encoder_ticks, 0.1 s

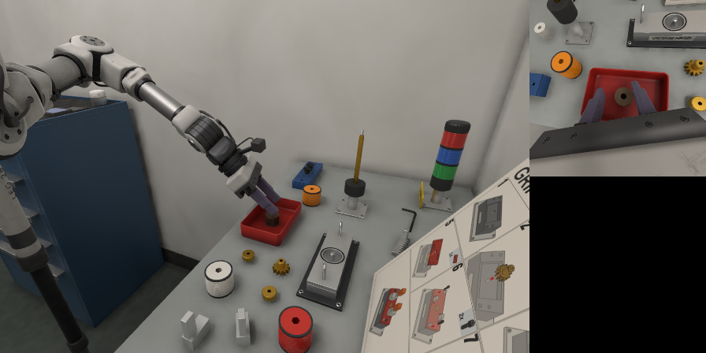R joints -86 102 112 130 129 31 -51, 704 107 57, 64 -20 -74, -30 -96 0, 46. Torso joints 629. Base. Camera 594 -459 409, 14 89 -44, 99 -17 -2
1073,3212,3318,3533,3517,2402,1471,46,629,0,0,2048

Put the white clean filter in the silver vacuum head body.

1096,3265,3306,3490,3440,2377,1477,54,629,0,0,2048
